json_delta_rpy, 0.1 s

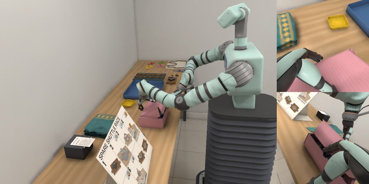R 385 -11 96, -5 26 -96, 90 42 7, 81, tips 13 -11 103, 18 88 105, 2 91 105. L 560 -3 97, -48 -51 -72, -83 -1 56, 81, tips 14 14 102, 18 -88 105, 3 -89 106. Base. Camera 230 1379 821, 25 -88 -40, -97 -25 -6

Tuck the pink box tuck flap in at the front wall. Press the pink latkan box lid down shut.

{"right": {"position": {"x": 2.9, "y": 0.1, "z": -2.7}, "rotation": {"roll": 0.3, "pitch": -1.9, "yaw": 0.1}}, "left": {"position": {"x": -0.3, "y": 0.3, "z": -0.6}, "rotation": {"roll": 0.0, "pitch": -1.2, "yaw": -0.1}, "grip": 0.94, "thumb": {"thumb_x": -1.0, "thumb_y": -0.8, "thumb_z": 0.6}}}
